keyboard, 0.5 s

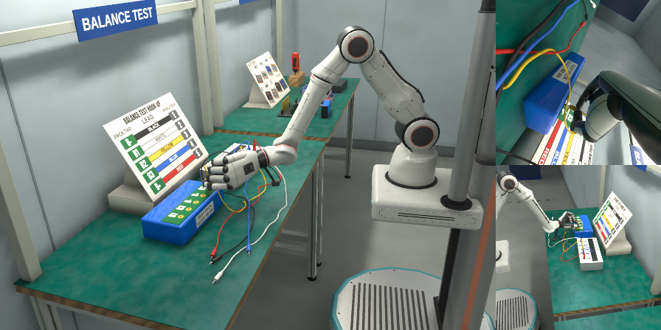R -180 640 1301, -92 20 33, -34 -1 -94, 0, tips 24 53 155, 26 78 157, 9 64 89, -14 61 79, -31 59 72. Base. Camera 756, -2 42 91, 100 5 0

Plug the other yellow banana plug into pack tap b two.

> d1 r5 thumb 0 -3 2 index 0 3 2
